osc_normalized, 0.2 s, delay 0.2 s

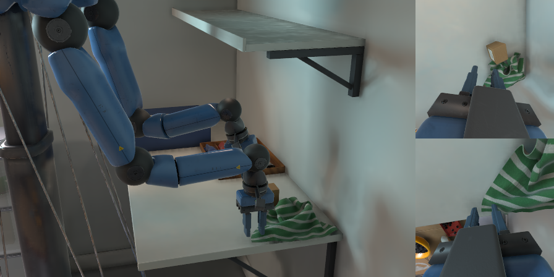R 525 -123 33, 1 1 -100, 98 19 1, 32. L 537 77 115, 31 -2 -95, 90 -33 30, 33. Base. Camera 362 -1179 709, 3 94 -35, 100 -4 -1

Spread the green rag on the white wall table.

[0.008, -0.004, -0.033, 0.000, 0.000, -0.121, 0.32, 0.000, 0.000, 0.000, 0.000, 0.000, 0.000, 0.30, 0.000, 0.000, 0.000]
